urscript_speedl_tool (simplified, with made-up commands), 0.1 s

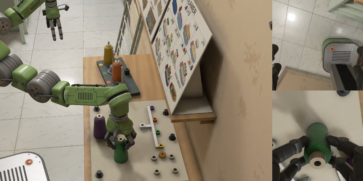R -43 1052 1023, 2 99 10, -97 0 22, 27, tips 19 -21 146, 18 21 146, -18 20 146, -18 -21 146. L -423 1016 1822, 0 100 0, 38 0 -92, 126, tips 18 74 147, 18 -74 147, -18 -74 147, -18 74 147. Base. Camera 1144, 1 61 79, 100 -1 0

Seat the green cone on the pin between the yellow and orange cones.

right: speedl(in_tool([0.000, 0.000, -0.008, 0.00, 0.00, 0.00]), a=5)
right: rq_move(231)
right: set_thumb([0.000, 0.000, 0.000])
right: set_index([0.000, 0.000, 0.000])
right: set_middle([0.000, 0.000, 0.000])
right: set_ring([0.000, 0.000, 0.000])
left: speedl(in_tool([0.000, 0.000, 0.000, 0.00, 0.00, 0.00]), a=5)
left: rq_move(0)
left: set_thumb([0.000, 0.000, 0.000])
left: set_index([0.000, 0.000, 0.000])
left: set_middle([0.000, 0.000, 0.000])
left: set_ring([0.000, 0.000, 0.000])
set_base([0.000, 0.000, 0.00])
